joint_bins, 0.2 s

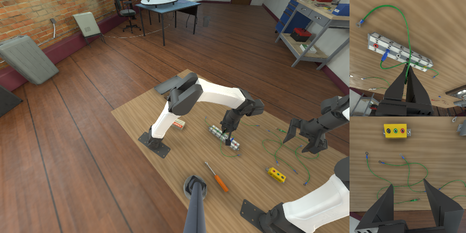R joints 0 24 76 80 89 1, 398 -294 118, 1 1 -100, 1 100 1, 75. L joints 49 27 83 61 101 53, 325 0 63, 24 2 -97, -9 100 0, 7. Camera -99 42 637, 49 34 -80, 57 -82 0

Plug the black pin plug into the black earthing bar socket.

128 128 128 128 128 128 255 128 128 130 126 128 128 0
